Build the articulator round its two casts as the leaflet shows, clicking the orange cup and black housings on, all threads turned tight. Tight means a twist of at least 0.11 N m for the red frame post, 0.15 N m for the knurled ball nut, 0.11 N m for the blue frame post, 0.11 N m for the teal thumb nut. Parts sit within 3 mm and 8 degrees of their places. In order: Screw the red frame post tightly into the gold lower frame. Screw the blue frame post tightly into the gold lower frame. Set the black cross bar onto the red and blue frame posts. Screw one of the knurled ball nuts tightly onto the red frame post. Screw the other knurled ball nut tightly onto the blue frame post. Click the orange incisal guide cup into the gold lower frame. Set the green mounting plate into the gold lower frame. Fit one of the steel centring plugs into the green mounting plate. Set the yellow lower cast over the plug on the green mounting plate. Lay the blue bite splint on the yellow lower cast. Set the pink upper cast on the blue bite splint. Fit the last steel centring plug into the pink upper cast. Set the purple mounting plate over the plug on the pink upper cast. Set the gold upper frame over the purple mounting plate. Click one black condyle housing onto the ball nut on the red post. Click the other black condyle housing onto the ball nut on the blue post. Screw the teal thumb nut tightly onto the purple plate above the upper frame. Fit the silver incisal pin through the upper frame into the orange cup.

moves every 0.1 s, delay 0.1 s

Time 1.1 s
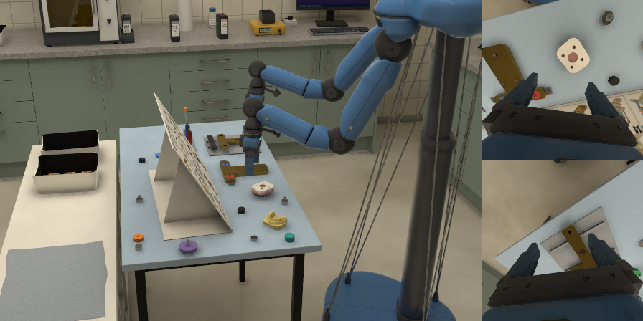C525 R518745867500600500480500402094e594701845 L511745754500600500480500402094e586709735

hold
L496499501
L490497502
L487497503
L487497503
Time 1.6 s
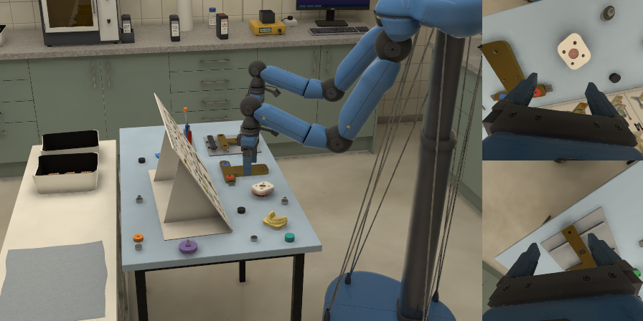C525 R518745867500600500480500402094e594701845 L508744755500600500480500402094e582707736

L491497503
hold
L500500500
hold
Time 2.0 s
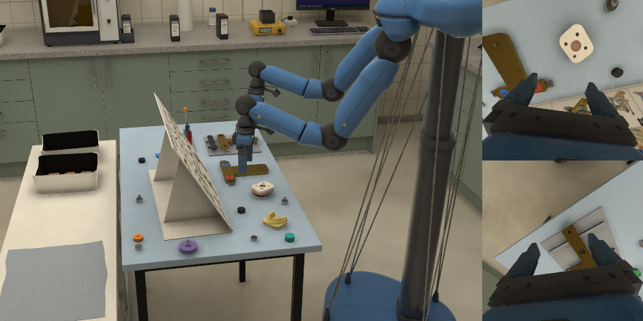C525 R518745867500600500480500402094e594701845 L505744755500600500480500402094e580706736

hold
B500497504
B502490513
B503481526
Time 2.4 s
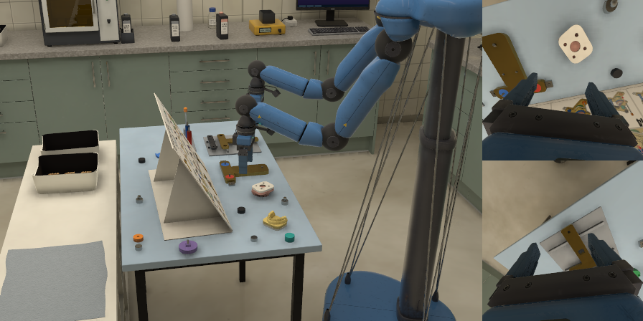C525 R516745866500600500481500402094e592701846 L506744754500600500481500402094e581706737

B505472538
B507464548
B509457557
B510452565
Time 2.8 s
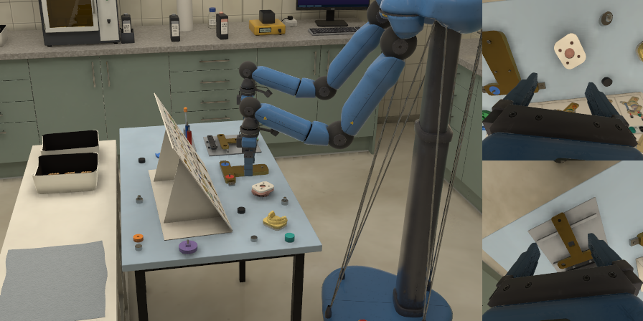C525 R505745862500600500496500400094e583701853 L510744750500600500496500400094e587706743

B511448571
B511447574
B511447574
B511448571
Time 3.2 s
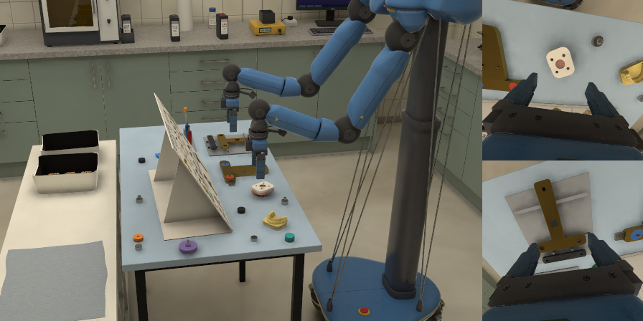C525 R488745851500600500518500402094e566701860 L518744743500600500518500402094e594706754

B511450568
B510455562
B508462552
B505469542
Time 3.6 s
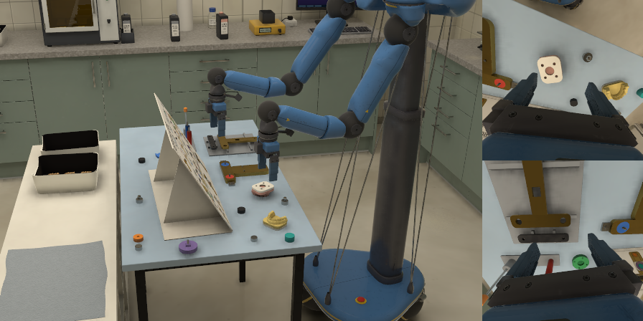C525 R475745840500600500537500407094e550701863 L525744740500600500537500407094e599706764

B503478531
B502487519
hold
hold
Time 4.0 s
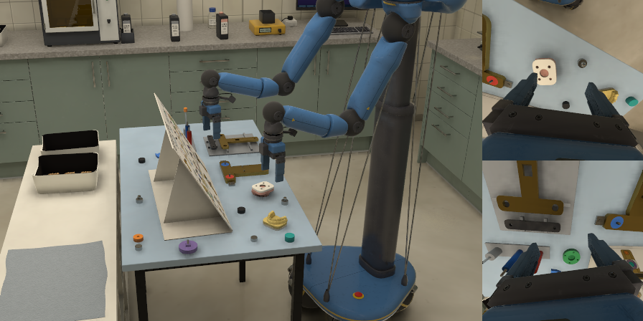C525 R471745835500600500543500410094e545701863 L528744738500600500542500409094e600706768

R501499499
hold
hold
R493498505500500500460
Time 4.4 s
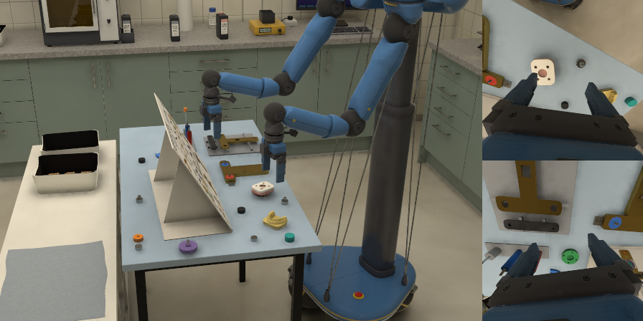C525 R472745835500600500542500409094e545701863 L529744738500600500542500409094e600706768

R486496508500500500460
R479494511500500500460
R474492514
R470491516500500500460
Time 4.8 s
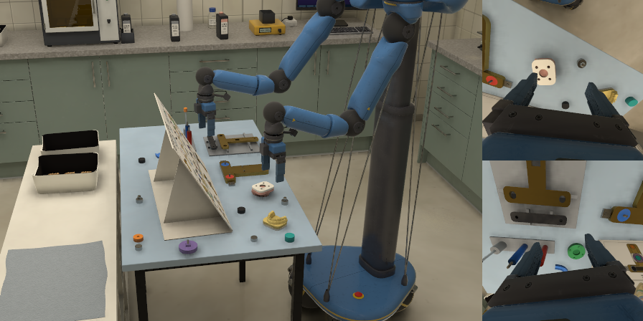C525 R463743840500600500542500409069e538697864 L528744738500600500542500409094e600706768

R469491518500500500465
R472492517
R477493513
R483494509
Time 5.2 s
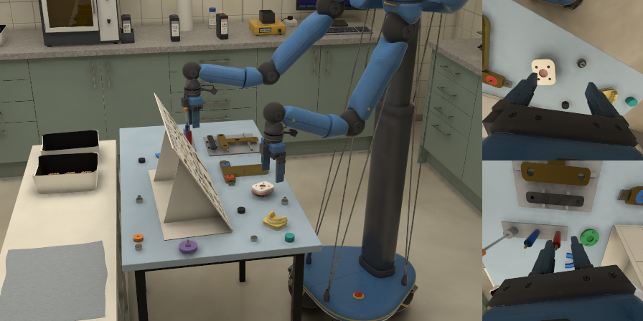C525 R451740847501600500542500409034e528688866 L528744738500600500542500409094e600706768

R489495507
R494497504
hold
hold
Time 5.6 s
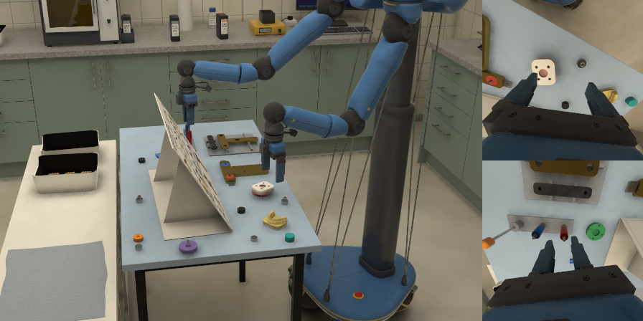C525 R447738849500600500542500409034e525685866 L528744738500600500542500409094e600706768

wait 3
R501500499
hold
hold
R500499500
hold
hold
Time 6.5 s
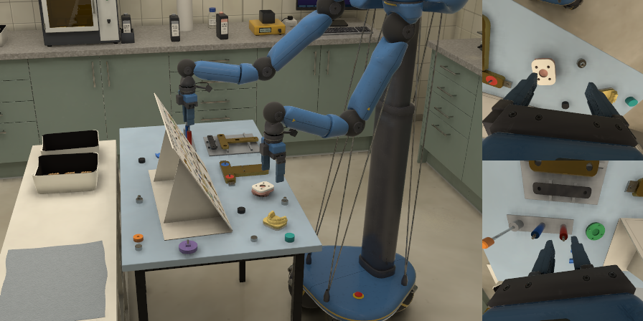C525 R447738849500600500542500409034e525685866 L528744738500600500542500409094e600706768

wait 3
R500507499
R500515498
R500520498
R500523499
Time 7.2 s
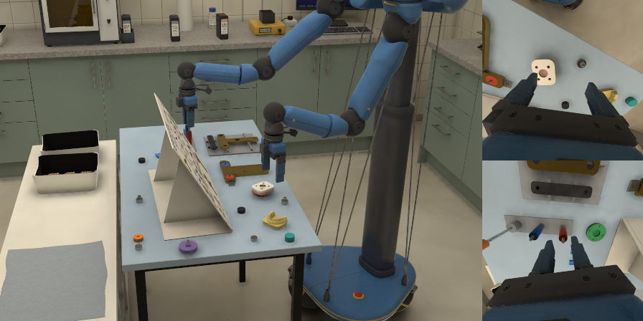C525 R447743848500600500542500409034e525685866 L528744738500600500542500409094e600706768

R500523500
R501520501
R501515501
R500511500
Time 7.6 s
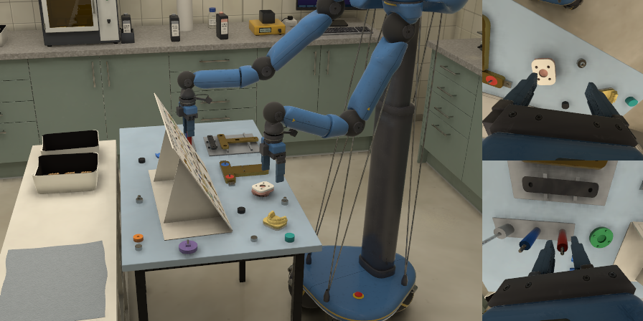C525 R447753848500600500542500409034e525685866 L528744738500600500542500409094e600706768

R500505500
hold
R500500500
hold
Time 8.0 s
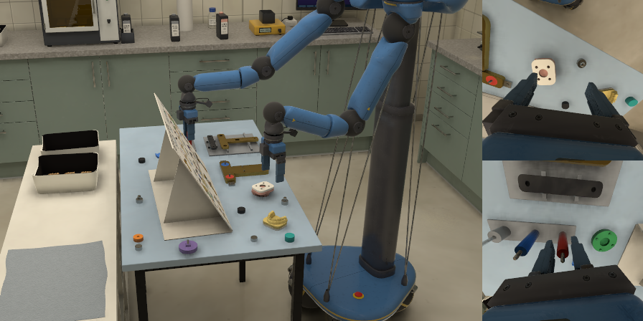C525 R447755848500600500542500409034e524685866 L528744738500600500542500409094e600706768

hold
R501500500500500500466
hold
hold
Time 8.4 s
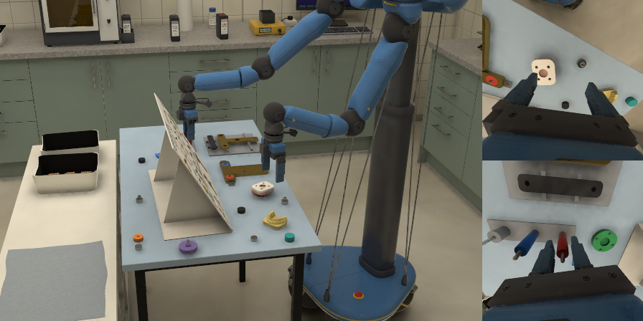C525 R447755848500600500542500409034e524685866 L528744738500600500542500409094e600706768

R500499500
hold
hold
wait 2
R500491500
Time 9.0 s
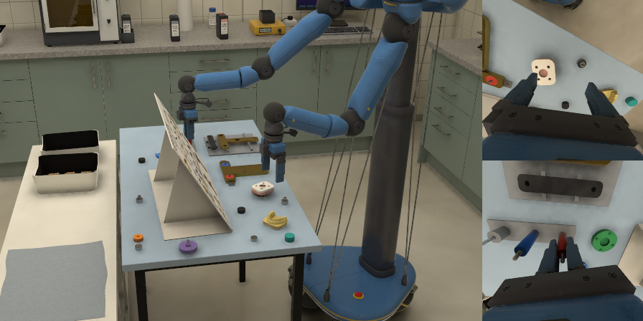C525 R447755848500600500542500409019e524685866 L528744738500600500542500409094e600706768

R500483499
R503482495500498500500
R507485490500496500500
R512490482500494500500
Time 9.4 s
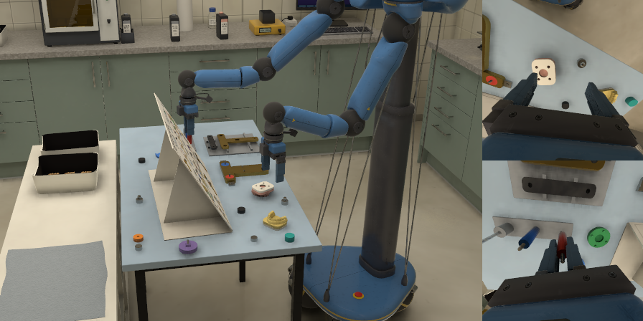C525 R448749846500600500544500410019e526686865 L528744738500600500542500409094e600706768

R517495473500492500500
R522498465500490500500
R525498459500488500500
R526498456500486500500
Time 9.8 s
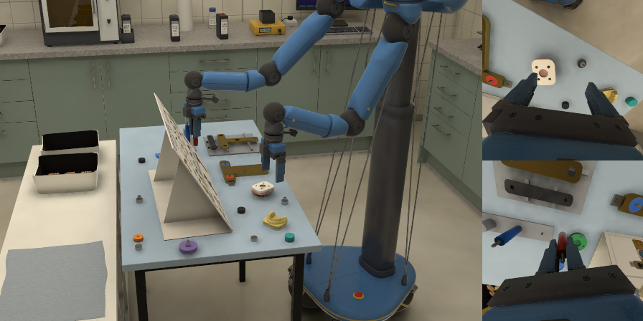C525 R457746831499600500558500419019e533691859 L528744738500600500542500409094e600706768

R527499456500486499500
R527499456500486499500
R527499456499486500500
R528499456499486500500
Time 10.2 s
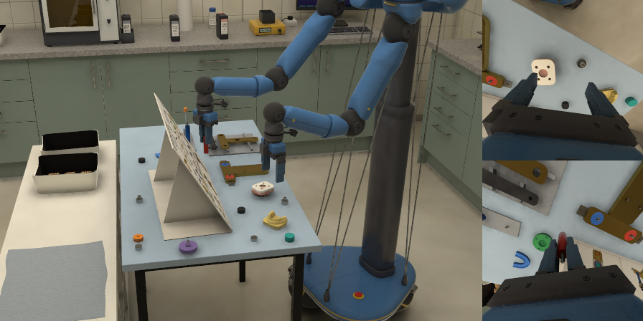C525 R469746811500600500575500434019e539693851 L528744738500600500542500409094e600706768

R528499456500486500500
R527498455500486500500
R526498456500486499500
R524499460500488499500
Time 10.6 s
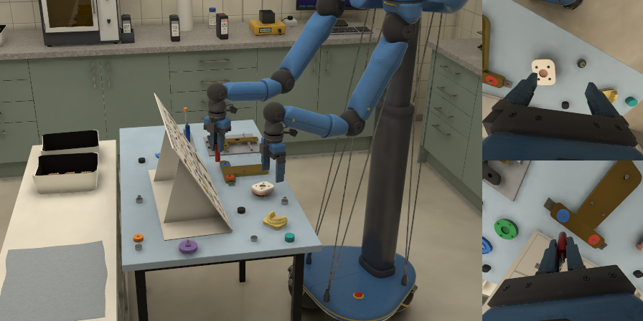C525 R481746791500600501587500451019e543691841 L528744738500600500542500409094e600706768

R521499465499489500500
R517499472499491500500
R513500478500493500500
R509504486500496500500
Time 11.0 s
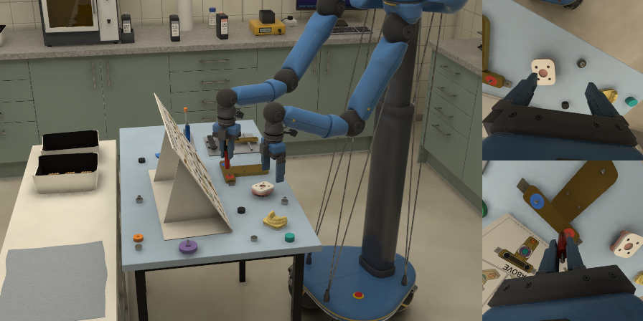C525 R489746778500600501593500464019e545688834 L528744738500600500542500409094e600706768

R505507493499498500500
hold
R500501500
hold
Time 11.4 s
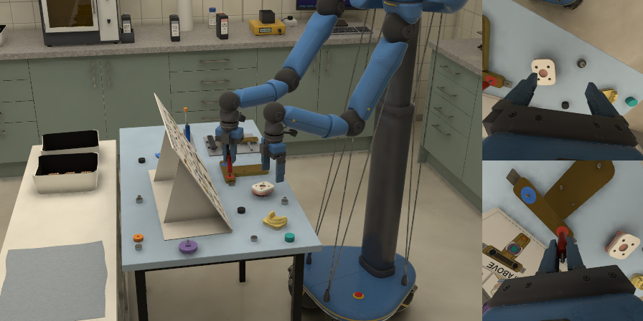C525 R490748776500600500594500466019e546688834 L528744738500600500542500409094e600706768

hold
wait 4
R500500500
R500502500
R500504500
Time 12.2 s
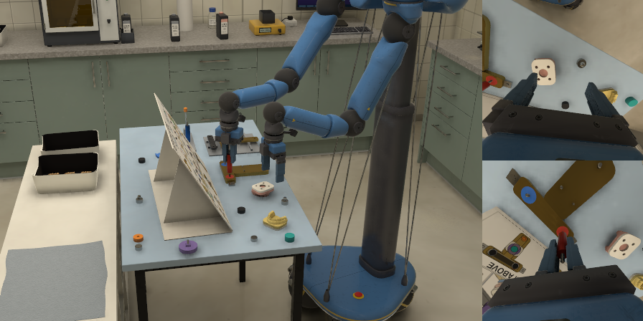C525 R490748776500600500594500466019e546688833 L528744738500600500542500409094e600706768

R500505501
R500505501
R501505500
R500505500
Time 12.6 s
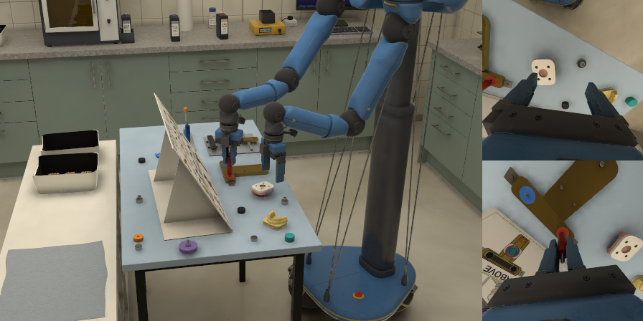C525 R490751776500600500594499466019e546688834 L528744738500600500542500409094e600706768

R500504500
R500502500
hold
hold
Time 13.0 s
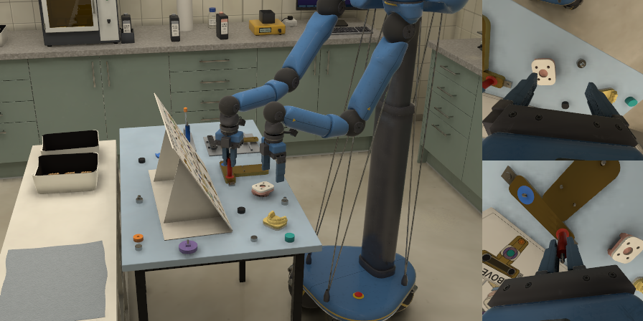C525 R490752776500600500594500466019e545687833 L529744738500600500542500409094e600706768

R500502500500523500500
R500502500501546500500
R500502500500553500500
R500502500500554500500
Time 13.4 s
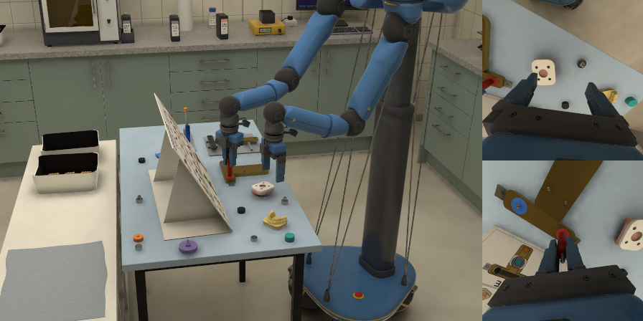C525 R490752776500600500577500436019e545687833 L529744738500600500542500409094e600706768

R500502500501554500500
R500502500500554500500
R500502500500554500500
R500502500500554500500
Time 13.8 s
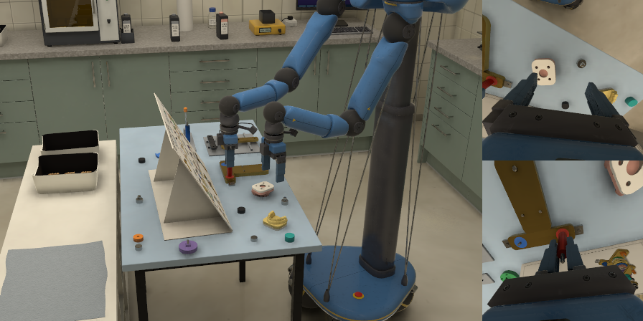C525 R490752776500600500506500400019e546687833 L529744738500600500542500409094e600706768

R501502500500555500500
R501502500500555500500
R500502500500554500500
R500502500500554500500
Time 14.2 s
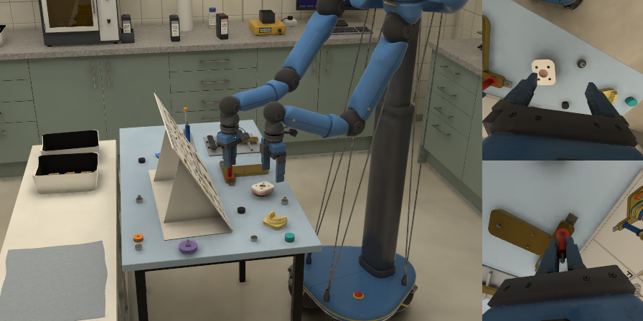C525 R490752776500600500423500436019e546688833 L528744738500600500542500409094e600706768

R500502499500554500500
R500502499500555500500
R500502499500555500500
R500502499500550500500
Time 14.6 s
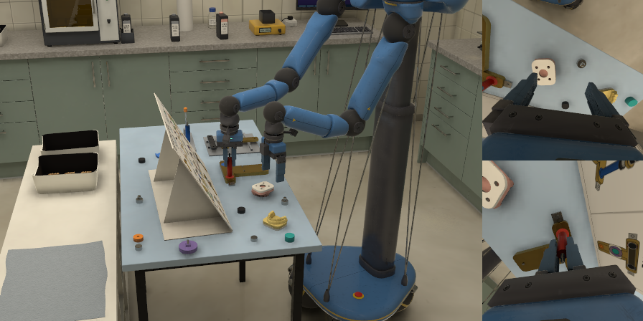C525 R490752776500600500401500514019e546687833 L529744738500600500542500409094e600706768

R500502499500531500500
R500502499500511500500
hold
hold
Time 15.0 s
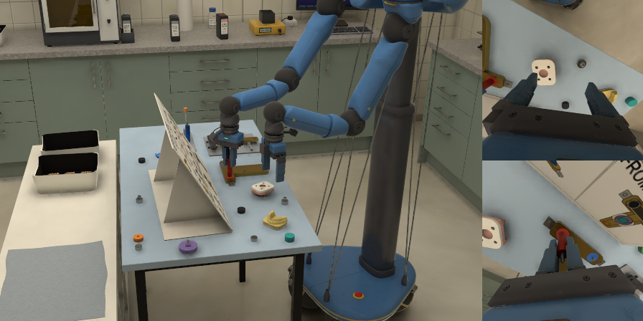C525 R490752776500600500413500550019e546687833 L529744738500600500542500409094e600706768

R500500500
hold
hold
hold
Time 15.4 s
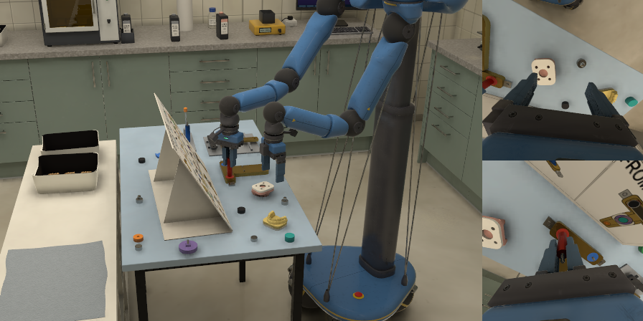C525 R490752776500600500413500550019e546688833 L529744738500600500542500409094e600706768

R500499500
hold
hold
hold
R500500500500500500510
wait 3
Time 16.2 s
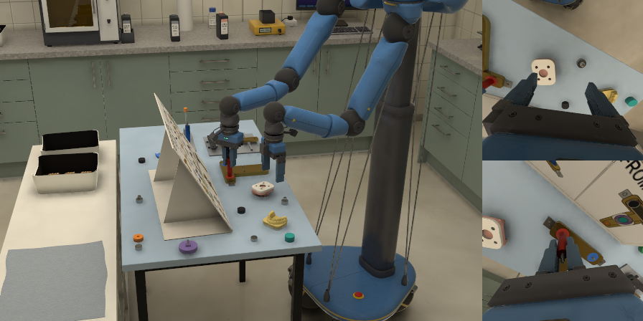C525 R490752776500600500413500550023e546688833 L528744738500600500542500409094e600706768

hold
hold
R501499500500494500500
R501499500500473500500
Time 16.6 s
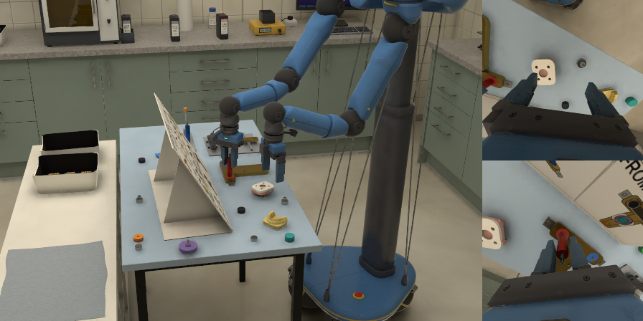C525 R490752776500600500411500546029e546688833 L528744738500600500542500409094e600706768

R501499499500452500500
R500500499500444500500
R500500500500443500500
R500499500500442500500
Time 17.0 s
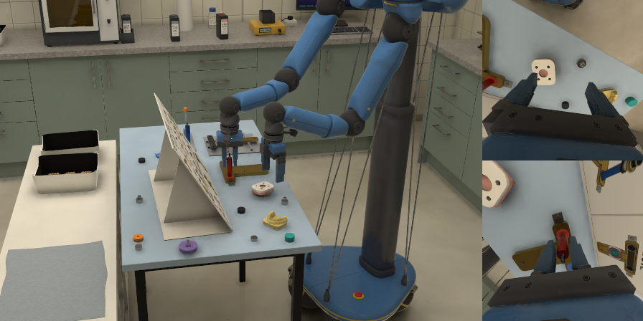C525 R490752775500600500405500469029e546688833 L528744738500600500542500409094e600706768

R500499500500442500500
R500500501500442500500
R500500501500442500500
R500500500500442500500
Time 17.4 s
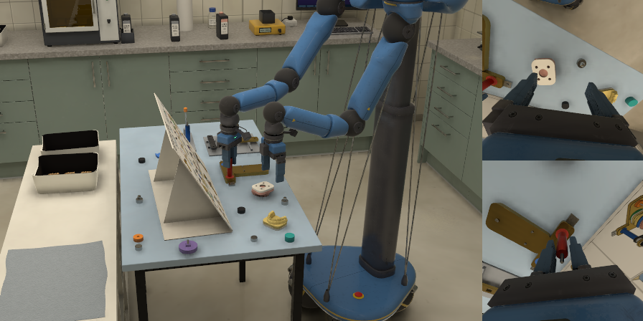C525 R490752776500600500465500406029e546688833 L528744738500600500542500409094e600706768

R500499500500442500500
R500499500500443500500
R500500500500443500500
R500500500500442500500
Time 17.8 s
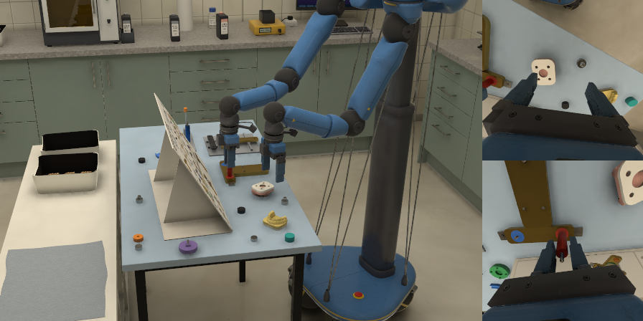C525 R490752775500600500551500414029e546687833 L528744738500600500542500409094e600706768

R501500501500442500500
R501500501500442500500
R500500500500442500500
R500499500500443500500
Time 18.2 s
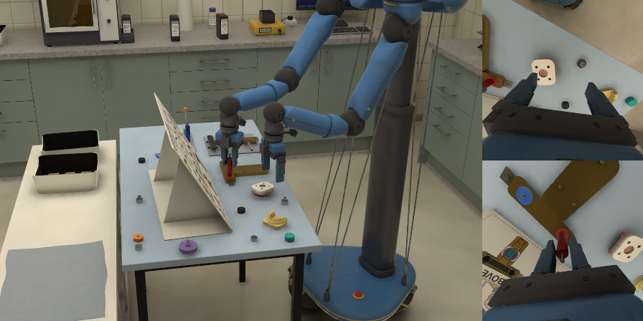C525 R490752776500600500599500486029e546687833 L528744738500600500542500409094e600706768

R500499500500443501500
R500500501500442501500
R500500500500442500500
R500499500500442500500
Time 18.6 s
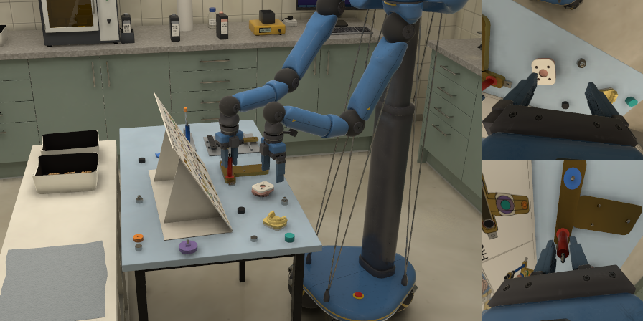C525 R490752776500600500574500568029e546687833 L528744738500600500542500409094e600706768

R500499500500442500500
R500500501500442500500
R500500500500442500500
R500500500500443500500
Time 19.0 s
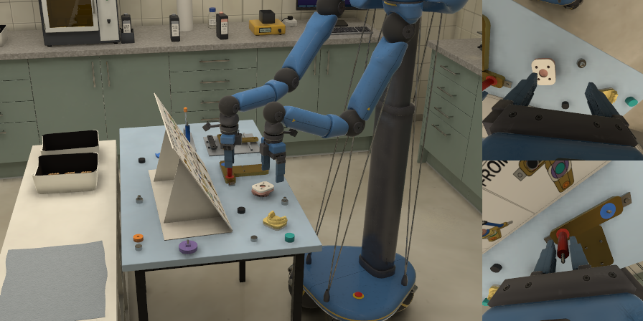C525 R490752776500600500493500600029e545687833 L528744738500600500542500409094e600706768

R500499500500448500500
R501499501500469500500
hold
R500500500
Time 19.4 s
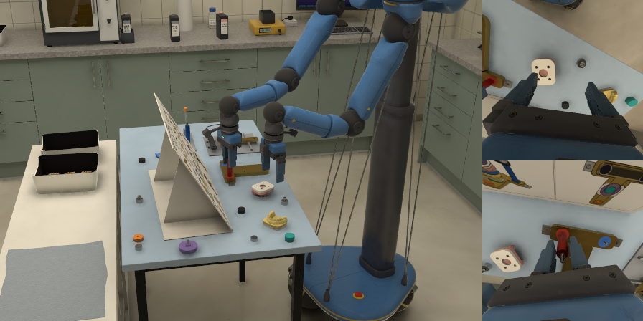C525 R490752776500600500447500585029e546687833 L528744738500600500542500409094e600706768

hold
R500500500
R500500500500500500500
R500500500500500500471
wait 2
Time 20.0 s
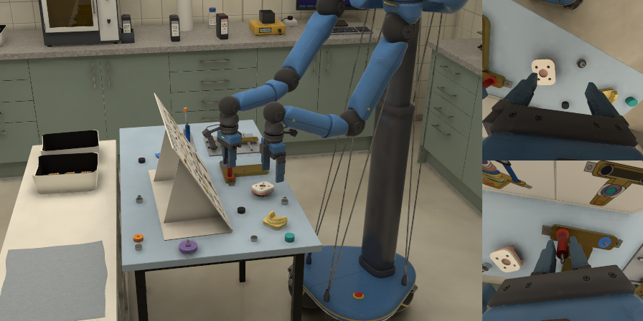C525 R490752776500600500447500585029e545687833 L528744738500600500542500409094e600706768

hold
hold
hold
hold
R501499501500515500500
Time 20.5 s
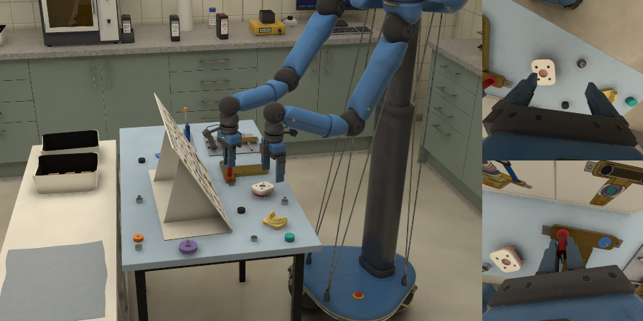C525 R490752776500600500447500585019e545687833 L528744738500600500542500409094e600706768

R501500501500539500500
R501500501500554500500
R501500500500557500500
R501500500500558500500
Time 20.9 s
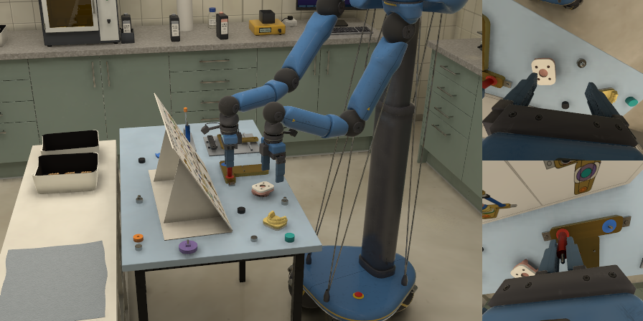C525 R490752776500600500506500600019e545687833 L528744738500600500542500409094e600706768

R501500500500558500500
R501500500500558500500
R500500500500558500500
R500500500500557500500
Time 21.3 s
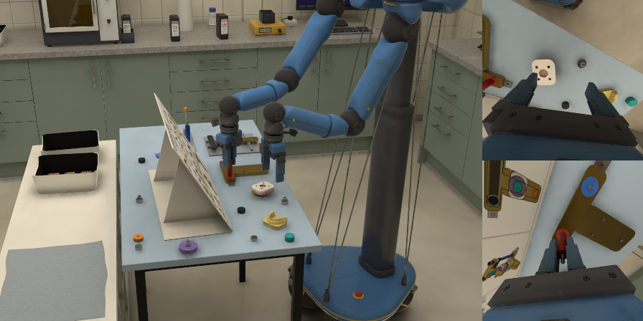C525 R490752776500600500581500558019e546688834 L528744738500600500542500409094e600706768

R500500499500557500500
R500500499500558500500
R500500499500558500500
R500500499500558500500
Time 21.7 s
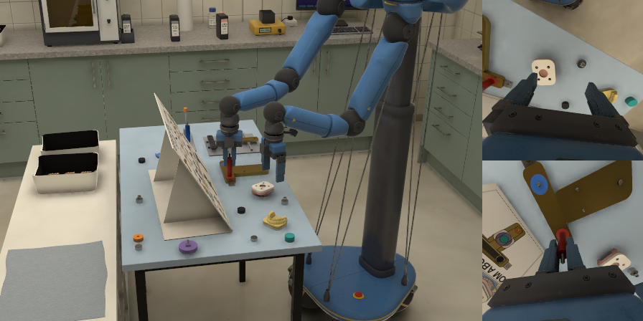C525 R490752776500600500596500473019e546688834 L529744738500600500542500409094e600706768

R499500499500558500500
R499500499500558500500
R499500500500558500500
R499500500500558500500
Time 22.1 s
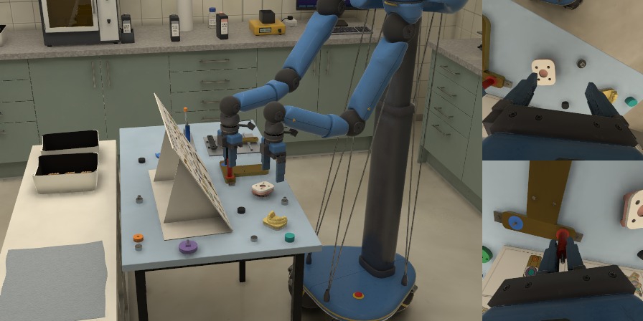C525 R491752776500600500540500408019e546688834 L529744738500600500542500409094e600706768

R499500500500557500500
R499500500500557500500
R499500500500558500500
R499500500500558500500
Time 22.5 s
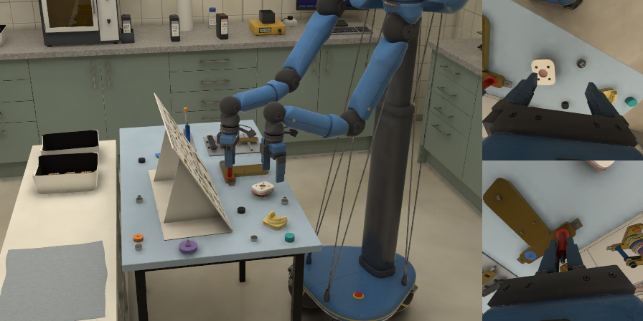C525 R491752776500600500454500411019e546688833 L529744738500600500542500409094e600706768

R499500501500558500500
R499500501500558500500
R499500501500558500500
R500500501500558500500
